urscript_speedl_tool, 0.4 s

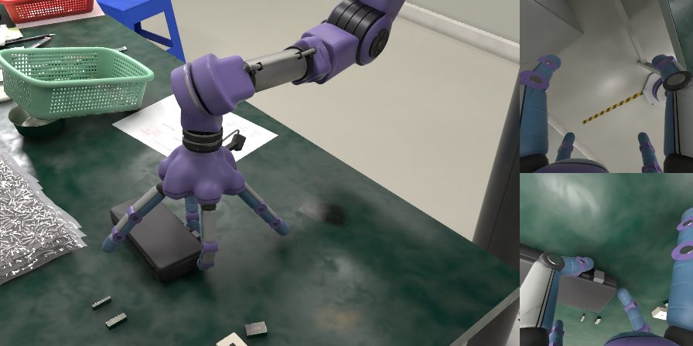R -100 699 747, -8 99 -14, 27 -12 -95, 67, tips 0 -44 178, 143 0 160, 0 43 178, -141 0 161. L 339 592 337, 0 100 0, -80 0 61, 195, tips 0 110 179, 110 0 179, 0 -110 179, -110 0 179. Camera 724, 0 60 80, 100 0 0

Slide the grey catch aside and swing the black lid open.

speedl(in_tool([-0.006, 0.008, -0.012, 0.01, -0.02, 0.00]), a=5) # right
rq_move(164) # right
set_thumb([0.000, 0.000, 0.000]) # right
set_index([0.007, 0.000, -0.004]) # right
set_middle([0.000, 0.000, 0.000]) # right
set_ring([-0.006, 0.000, -0.005]) # right
speedl(in_tool([0.000, 0.000, 0.000, 0.00, 0.00, 0.00]), a=5) # left
rq_move(0) # left
set_thumb([0.000, 0.000, 0.000]) # left
set_index([0.000, 0.000, 0.000]) # left
set_middle([0.000, 0.000, 0.000]) # left
set_ring([0.000, 0.000, 0.000]) # left
